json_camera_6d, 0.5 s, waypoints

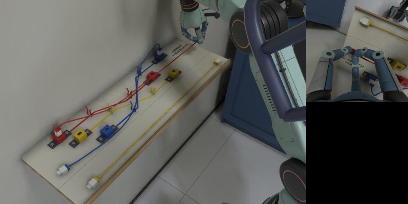R 164 -224 1161, 26 62 74, -70 65 -29, 9, tips 0 -24 147, 7 -2 139, -6 -2 139. Base. Camera 728, 0 -71 -70
{"arm": {"position": [0.164, -0.224, 1.161], "rotation": [0.667, 0.439, -0.602, -0.697, 0.654, -0.294], "gripper": 0.009, "thumb": [0.000, -0.024, 0.147], "index": [0.007, -0.002, 0.139], "middle": [-0.006, -0.002, 0.139]}, "base": [0.000, 0.000, 0.000]}

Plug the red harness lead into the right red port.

{"arm": {"position": [0.154, -0.248, 1.164], "rotation": [0.667, 0.438, -0.603, -0.696, 0.656, -0.293], "gripper": 0.013, "thumb": [0.000, -0.023, 0.148], "index": [-0.010, -0.005, 0.128], "middle": [0.010, -0.005, 0.129]}, "base": [0.000, 0.000, 0.000]}
